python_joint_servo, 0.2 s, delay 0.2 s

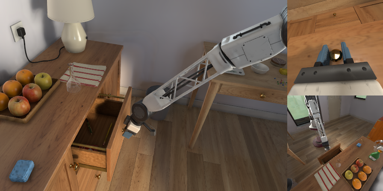R joints -32 32 31 81 19 15 -31, 842 532 80, 27 27 -93, -71 71 0, 34. Camera 277 945 874, 59 -51 -62, -59 -80 10
arm.servo_j([-0.557, 0.559, 0.542, 1.411, 0.338, 0.265, -0.536])
arm.gripper.move(0.034)

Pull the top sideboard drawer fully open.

arm.servo_j([-0.533, 0.399, 0.673, 1.523, 0.492, 0.200, -0.714])
arm.gripper.move(0.000)
